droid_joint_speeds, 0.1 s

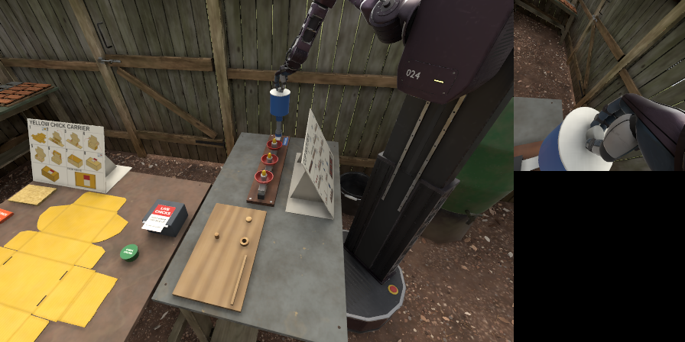R joints 39 116 -109 105 21 -34 142, 91 -624 320, 0 -1 -100, 1 -100 1, 14, tips 14 25 104, 20 51 105, 5 51 105, -9 36 47, -18 35 42. Torso joints 904. Base. Camera 765 279 758, -38 -66 -65, -85 52 -3

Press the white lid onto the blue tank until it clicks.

[-0.07, 0.01, 0.08, 0.02, 0.12, 0.01, -0.05, 0.99, -0.005, -0.021, 0.015, 0.002, 0.014, 0.013, 0.000, 0.000, 0.000, 0.000, 0.000, 0.000, 0.000, 0.000, 0.000, 0.001, 0.000, 0.000, 0.00]
